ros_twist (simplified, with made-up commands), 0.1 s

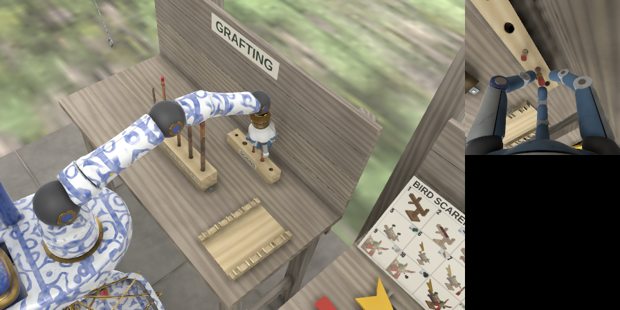R 742 11 881, 20 0 -98, 53 -84 11, 26, tips 0 -21 146, 18 10 147, -18 10 146. Base. Camera 37 -704 2067, 39 49 -78, 82 -58 4

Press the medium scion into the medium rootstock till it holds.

twist: {linear: {x: 0.000, y: -0.001, z: -0.011}, angular: {x: 0.00, y: 0.00, z: 0.00}}
gripper: {position: 0.026}
thumb: {thumb_x: 0.000, thumb_y: 0.000, thumb_z: 0.000}
index: {index_x: 0.000, index_y: 0.000, index_z: 0.000}
middle: {middle_x: 0.000, middle_y: 0.000, middle_z: 0.000}
cmd_vel: {linear: {x: 0.000, y: 0.000}, angular: {z: 0.00}}
